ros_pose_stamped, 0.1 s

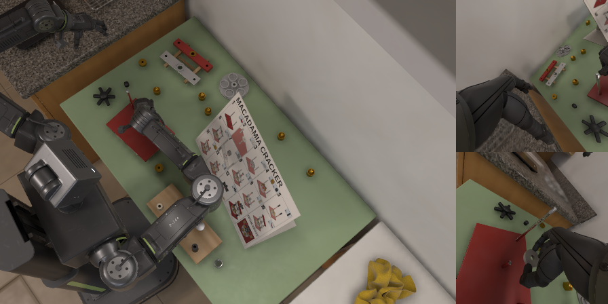R 350 243 88, 1 0 -100, 31 95 0, 17, tips 14 18 90, 14 59 92, 5 36 59, -8 34 52, -18 33 48. L 319 471 276, 0 0 -100, -100 0 0, 81, tips 13 11 103, 20 -89 104, 5 -90 105, -8 -33 56, -18 -33 50. Base. Camera 208 -412 1550, 21 25 -94, 85 -53 4
right_pose: {position: {x: 0.3503, y: 0.2430, z: 0.0877}, orientation: {x: 0.158, y: 0.987, z: 0.000, w: 0.003}}
right_gripper: {position: 0.0170}
right_thumb: {thumb_x: 0.0138, thumb_y: 0.0180, thumb_z: 0.0902}
right_index: {index_x: 0.0140, index_y: 0.0588, index_z: 0.0917}
right_middle: {middle_x: 0.0051, middle_y: 0.0364, middle_z: 0.0591}
right_ring: {ring_x: -0.0083, ring_y: 0.0344, ring_z: 0.0523}
right_little: {little_x: -0.0179, little_y: 0.0333, little_z: 0.0476}
left_pose: {position: {x: 0.3186, y: 0.4714, z: 0.2759}, orientation: {x: 0.707, y: -0.707, z: 0.000, w: 0.001}}
left_gripper: {position: 0.0806}
left_thumb: {thumb_x: 0.0127, thumb_y: 0.0106, thumb_z: 0.1032}
left_index: {index_x: 0.0199, index_y: -0.0889, index_z: 0.1043}
left_middle: {middle_x: 0.0053, middle_y: -0.0895, middle_z: 0.1052}
left_ring: {ring_x: -0.0085, ring_y: -0.0334, ring_z: 0.0559}
left_little: {little_x: -0.0179, little_y: -0.0325, little_z: 0.0499}
base: {forward: 0.0000, left: 0.0000, turn_left: 0.000}

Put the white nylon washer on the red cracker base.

right_pose: {position: {x: 0.3288, y: 0.2371, z: 0.0638}, orientation: {x: 0.173, y: 0.985, z: -0.002, w: -0.001}}
right_gripper: {position: 0.0153}
right_thumb: {thumb_x: 0.0137, thumb_y: 0.0188, thumb_z: 0.0898}
right_index: {index_x: 0.0140, index_y: 0.0566, index_z: 0.0905}
right_middle: {middle_x: 0.0051, middle_y: 0.0364, middle_z: 0.0597}
right_ring: {ring_x: -0.0084, ring_y: 0.0345, ring_z: 0.0522}
right_little: {little_x: -0.0173, little_y: 0.0333, little_z: 0.0482}
left_pose: {position: {x: 0.3190, y: 0.4712, z: 0.2758}, orientation: {x: 0.707, y: -0.707, z: 0.000, w: 0.002}}
left_thumb: {thumb_x: 0.0126, thumb_y: 0.0104, thumb_z: 0.1033}
left_index: {index_x: 0.0199, index_y: -0.0890, index_z: 0.1043}
left_middle: {middle_x: 0.0048, middle_y: -0.0895, middle_z: 0.1053}
left_ring: {ring_x: -0.0086, ring_y: -0.0335, ring_z: 0.0557}
left_little: {little_x: -0.0172, little_y: -0.0325, little_z: 0.0503}
base: {forward: 0.0000, left: 0.0001, turn_left: 0.000}
